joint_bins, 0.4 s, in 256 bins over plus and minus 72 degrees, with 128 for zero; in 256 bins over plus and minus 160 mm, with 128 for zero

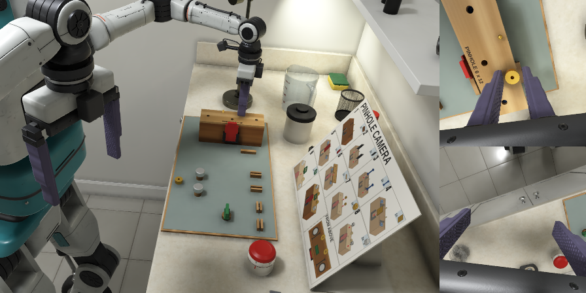R joints 132 48 -87 113 -49 108 -90, 312 -195 332, 0 0 -100, 29 96 0, 128. L joints 106 67 -107 84 96 -89 19, 480 452 107, 0 0 -100, -5 100 0, 30. Torso joints 363. Base. Camera 612 -649 789, -14 79 -60, 97 23 8

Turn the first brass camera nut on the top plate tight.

128 128 128 128 128 128 128 255 128 128 128 128 128 128 130 1 128 128 128 128
